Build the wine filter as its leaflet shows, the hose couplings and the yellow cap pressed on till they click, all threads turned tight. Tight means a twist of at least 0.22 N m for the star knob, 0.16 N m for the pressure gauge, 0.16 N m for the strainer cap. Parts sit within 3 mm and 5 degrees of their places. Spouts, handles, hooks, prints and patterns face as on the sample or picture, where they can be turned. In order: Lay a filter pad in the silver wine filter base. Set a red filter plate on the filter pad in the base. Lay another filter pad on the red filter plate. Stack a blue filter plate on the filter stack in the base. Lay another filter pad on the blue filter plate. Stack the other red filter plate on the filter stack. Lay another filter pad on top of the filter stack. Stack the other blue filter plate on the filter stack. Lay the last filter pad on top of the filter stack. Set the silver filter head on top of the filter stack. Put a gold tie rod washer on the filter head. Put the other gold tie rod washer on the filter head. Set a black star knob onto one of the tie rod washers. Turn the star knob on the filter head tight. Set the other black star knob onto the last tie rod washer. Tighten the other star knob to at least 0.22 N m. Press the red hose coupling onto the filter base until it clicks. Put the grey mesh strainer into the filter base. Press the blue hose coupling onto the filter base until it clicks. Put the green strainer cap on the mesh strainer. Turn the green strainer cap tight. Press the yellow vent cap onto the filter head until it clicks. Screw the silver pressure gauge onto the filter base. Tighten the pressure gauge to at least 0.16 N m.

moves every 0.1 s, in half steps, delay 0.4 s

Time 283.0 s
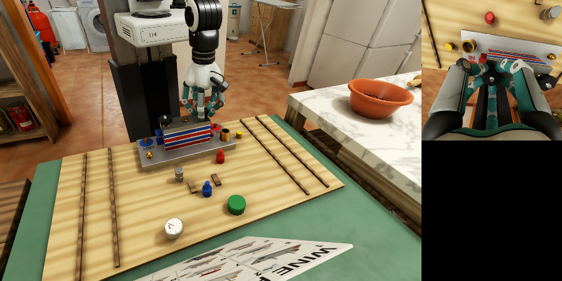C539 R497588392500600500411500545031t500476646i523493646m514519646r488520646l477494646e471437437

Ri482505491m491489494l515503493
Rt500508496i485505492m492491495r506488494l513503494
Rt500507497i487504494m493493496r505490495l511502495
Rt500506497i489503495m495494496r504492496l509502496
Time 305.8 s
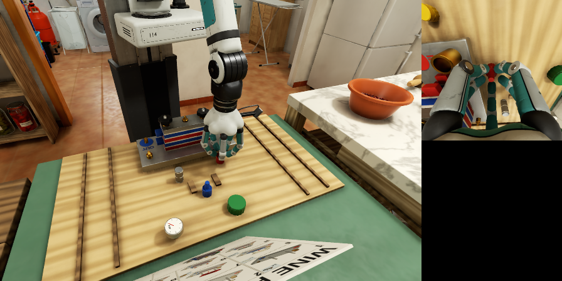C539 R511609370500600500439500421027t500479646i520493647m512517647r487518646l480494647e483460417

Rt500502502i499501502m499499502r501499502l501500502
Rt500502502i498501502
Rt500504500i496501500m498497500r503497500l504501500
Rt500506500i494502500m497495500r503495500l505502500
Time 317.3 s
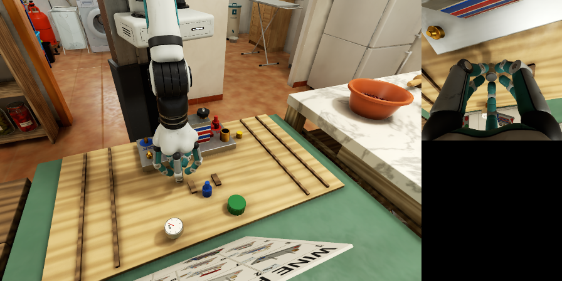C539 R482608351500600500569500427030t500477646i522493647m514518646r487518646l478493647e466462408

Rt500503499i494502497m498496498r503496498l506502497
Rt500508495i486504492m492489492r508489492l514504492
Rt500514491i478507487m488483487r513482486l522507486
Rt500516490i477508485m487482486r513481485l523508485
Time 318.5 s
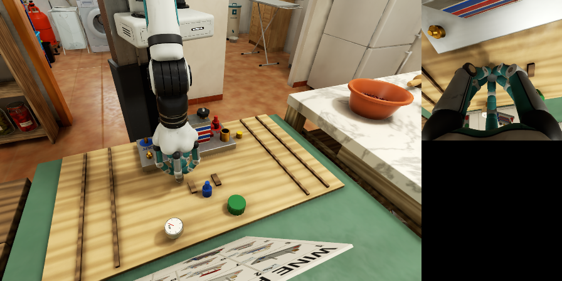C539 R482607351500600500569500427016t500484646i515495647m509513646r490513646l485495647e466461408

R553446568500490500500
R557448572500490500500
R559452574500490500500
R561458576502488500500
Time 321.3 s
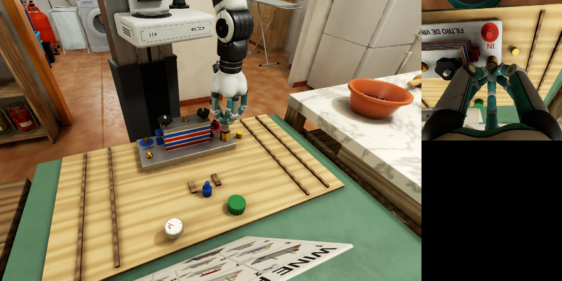C539 R514593390500600500582500443016t500484646i515495647m510513646r491513646l485495647e481444434

hold
R498504500
R498512500
R498522500
R498528500
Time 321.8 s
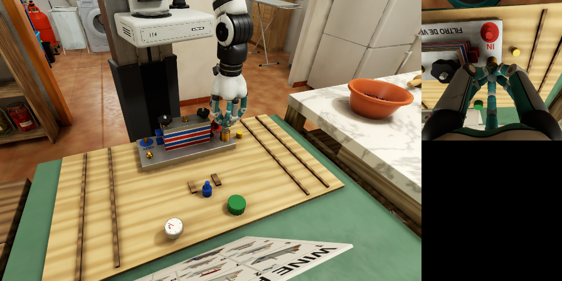C539 R514594390500600500582500443016t500484646i515495647m510513646r491513646l485495647e482445433

R496526502
R496516502
R496506502
R498500500
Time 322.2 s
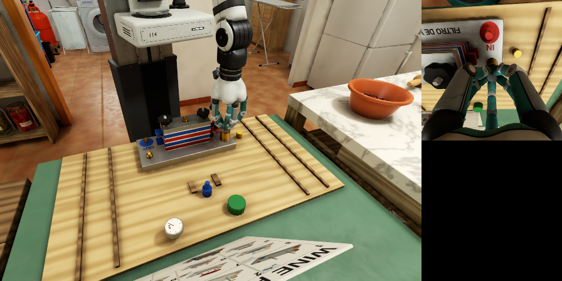C539 R514598390500600500582500443016t500484646i515495647m510513646r491513646l485495647e483446431

hold
hold
Rt500508496i489503494m494491494r507490494l512504494
R498500500500498498500t500501500i499500500m500499500r500499500l501500500
Rt500499500i501500500m500501500r500501500l499500500
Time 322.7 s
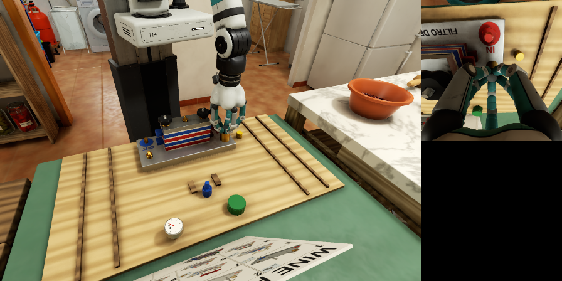C539 R514601390500600500582500443016t500484646i515495647m510513646r491513646l485495647e485449429

R498500502500500500500
R498496502t500499499m500500499r500500499l500500499
R498488500500502500500i501499500m501500499r500500499l500500499
R496472500t500497499i503499499m502502499r498502499l497499499
R496454498500502500500t500497500i504499500m502503500r498503500
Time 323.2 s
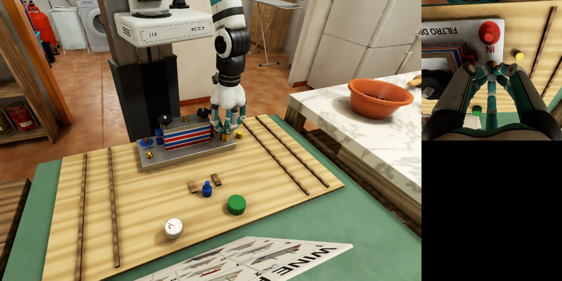C539 R514601390500600500583500444020t500483647i516495647m510515647r489515647l483495648e484449429

R493438486500504500500t500498500i503499500m501502500r499502500
R489430470500508500500l498499500
R482442443500514500500
R477464419500518500500m500500501
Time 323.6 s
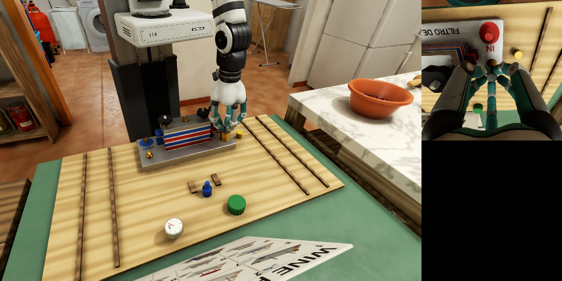C539 R514597390500600500582500443023t500480646i518494646m512516646r489516646l482494646e483447430

R472492405500522500500t500499501
R470514401500524500500
R470530403500524500500
R472536407500522500500
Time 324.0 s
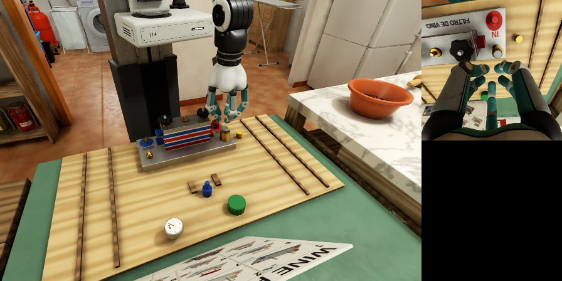C539 R512584381500600500577500436026t500479646i521493647m512517646r488517646l479493646e477441434

R475542411498522500500
R475542419498520500500
R479538435498516500500
R486530453498512500500
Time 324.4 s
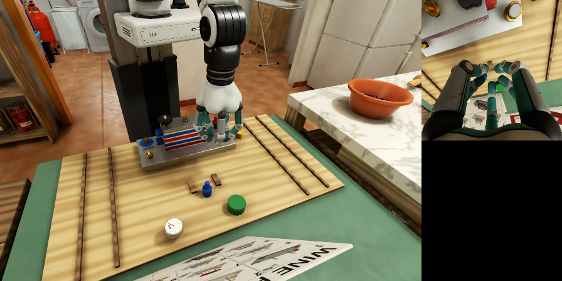C539 R506588359500600501565501424027t500478647i521493647m512517647r488517646l479493646e475449423

R491518472
R496508490498502500500
R498502498
hold
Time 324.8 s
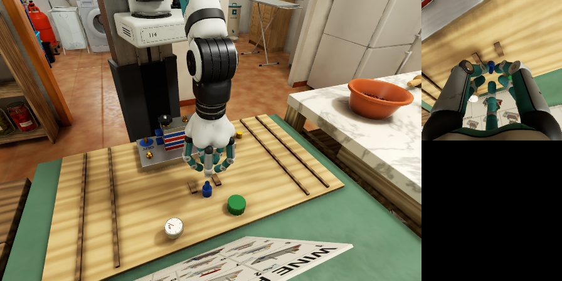C539 R501597343500600501554501416027t500478647i521493647m512517647r488517646l479493646e474462411

hold
hold
hold
R500498502
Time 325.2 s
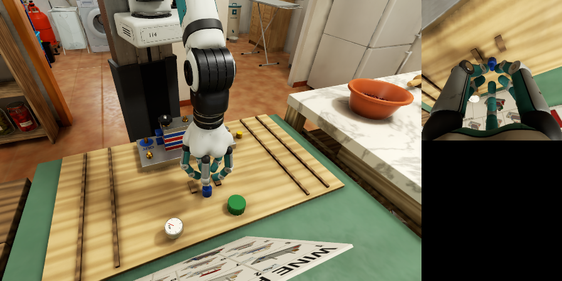C539 R500600340500600500552500415027t500478647i521493647m512517647r488517646l479493646e474465408

hold
hold
R498498502
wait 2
R500506502t500503500i497501500m499498500r501498500l503501500
R500516502t500505498i494502497m496495497r503496498l505502498
R500532502t500502500i499500500m499498500r500499501l500500501
R498542500t500502499i498500499m499498499r500499499l501500499
R498536500t500499500i501500501m501501501r499500501l500500501
R498520500
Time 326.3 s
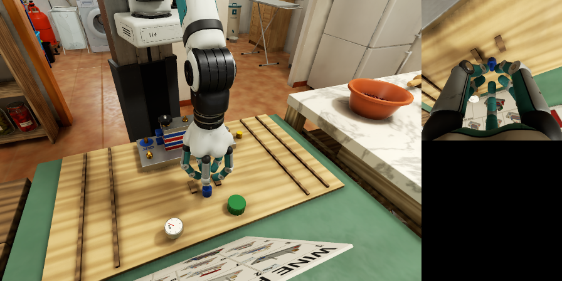C539 R500600340500600500552500415026t500479647i520493647m512517647r488517646l480493646e474466408

R498508502t500499501
hold
R500498502
hold
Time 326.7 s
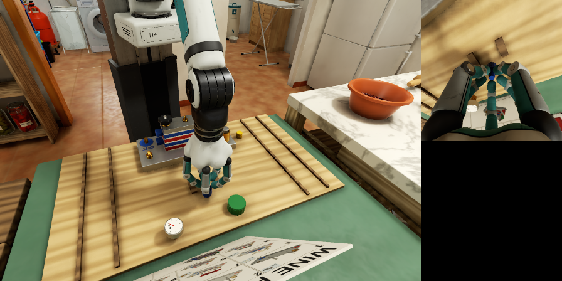C539 R501608340500600500552500415020t500482646i517494646m511514646r489515646l482494646e475471405

Rt500502500i499500500m499499500r502499500l502501500
Rt500506500i496501500m497496500r503496500l505502500
Rr503496500
Rt500506500i496501500m497496500r503495500l505502500
Rt500506500i495501500m497496500r503495500l505502500
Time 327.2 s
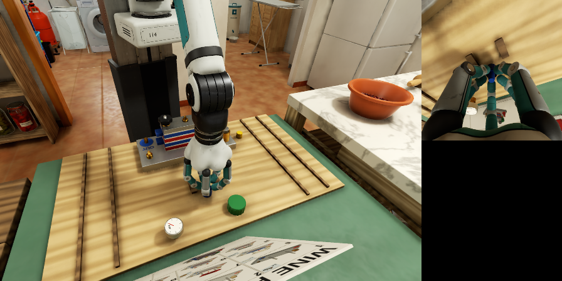C539 R501609340500600500552500415022t500481647i518494646m511515646r488515647l482494647e476471405

Rt500501499i495501500m497496500r501499499l506502499
Rt500500499i495502500m500500499l501500499
Rt500504498i499501499m498497498r502497498l503501498
Rt500510496i492503495m493491494r507490495l511504494
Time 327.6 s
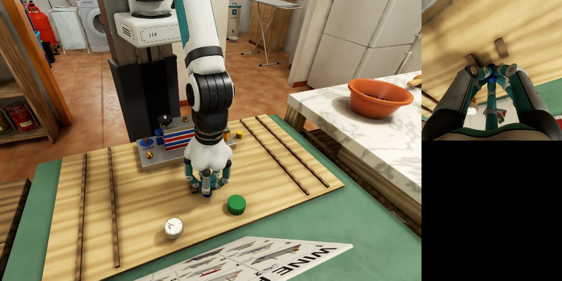C539 R501609340500600500552500415012t500487647i515495647m508512647r491512647l486496647e476471405

Rt500514493i485505490m489485490r511484490l519506489
Rt500515491i482506488m488483487r512482487l520506487
R498494502m487483487r512483487
R498486502t500515491i482506488l520506487
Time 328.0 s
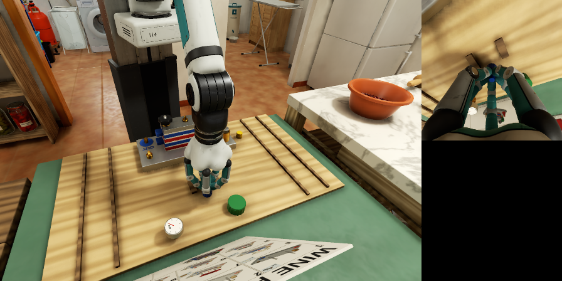C539 R501609340500600500552500415011t500487647i512496648m508511647r492512647l487496647e476471405

R498470502r513483487
R494454504500502500500
R483434515500506500500t500516491i481506487m487482486r513482486l521507486
R469420527500508500500m486482486
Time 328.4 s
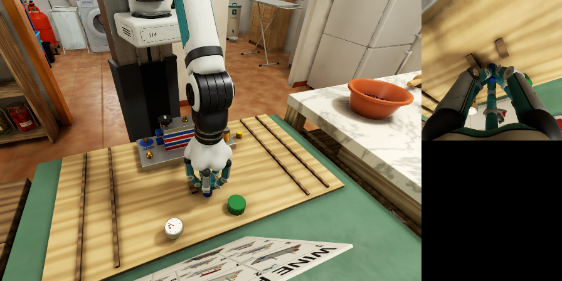C539 R501609340500600500552500415008t500489647i511496646m507510647r493510647l489497647e475471405

R454418542500510500500t500516490i480506486m486481485r513481485l522507485
R440422552502514500500
R432432559502516500500
R428442563500516500500
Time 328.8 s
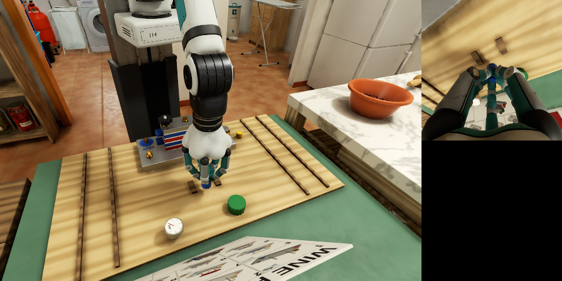C539 R499600342500600500550500414007t500490647i511497646m507510647r493510647l489497647e473464409

R427452567500518500500
R423460569502520500500
R419474571502520500500
R417492573502520502500
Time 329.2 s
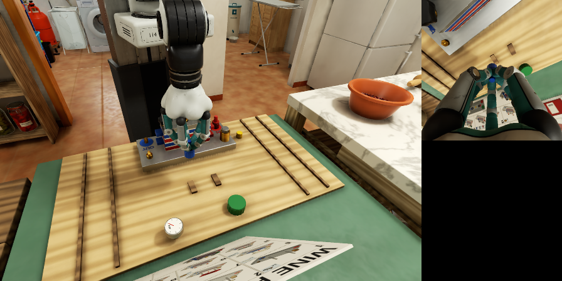C539 R487583352500600500541500409007t500490647i511497646m507510647r493510647l489497647e465447421

R419516571502520502500
R426538565500518500500
R442562552500514500500
R457580538500510502500
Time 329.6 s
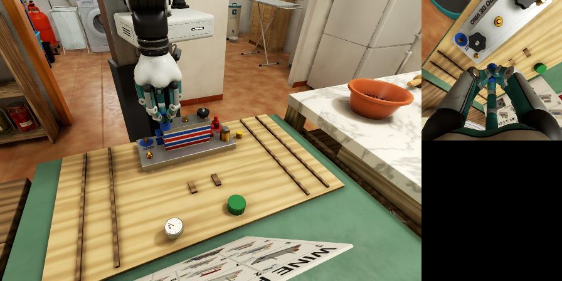C539 R470574367501600500528499404007t500490647i511497646m507510647r493510647l489497647e456436434

R477576521
R490562508
R496538504500500500500
R498516502
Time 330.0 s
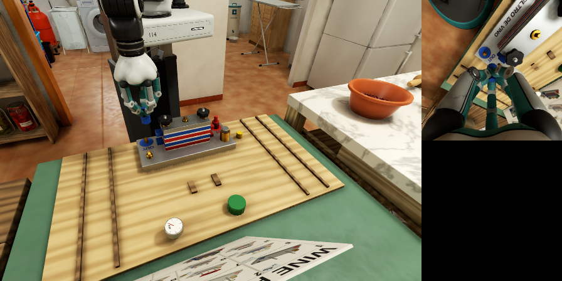C539 R455582381501600500515500401007t500490647i511497646m507510647r493510647l489497647e450434436

R498504502
hold
hold
Rm485482485r514481485l521508485
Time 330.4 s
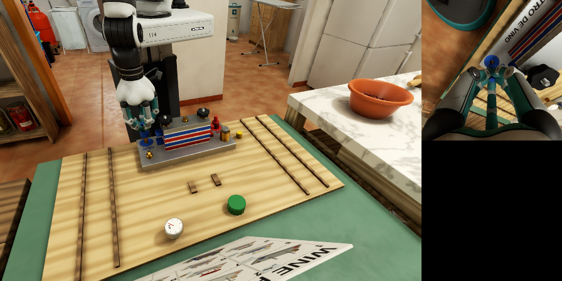C539 R452596384500600500513500401007t500490647i511497646m507510647r493510647l489497647e449441426

hold
R500500502
R500504504
R500508504
R500510504
R500508502
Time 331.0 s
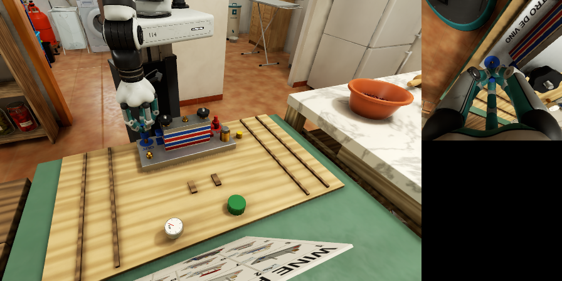C539 R451597384500600500513500401007t500490647i511497646m507510647r493510647l489497647e449441425

R500506502
hold
hold
hold
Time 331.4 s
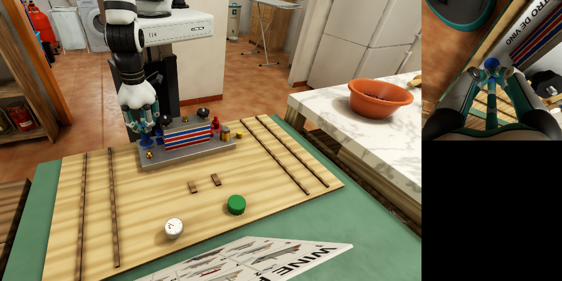C539 R452599385500600500513500401007t500490647i511497646m507510647r493510647l489497647e450442424

R498504502t500523484i471509476m479474474r520473474l531510475
R498510502t500529477i464512465m475467463r524467463l538512464
R500516502t500530477i464512465m475467462r524466462l538512463
R500522502
R500524502t500529477
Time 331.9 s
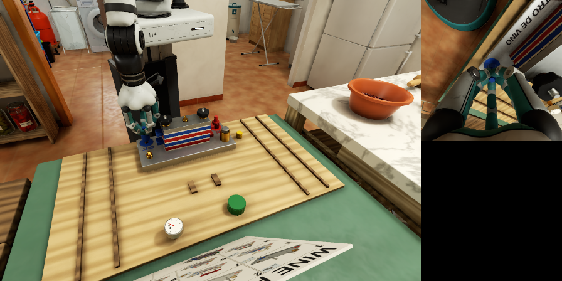C539 R452600385500600500513500401007t500490647i511497646m507510647r493510647l489497647e450443423

R500528502
R500530502
R500528502
R500528502
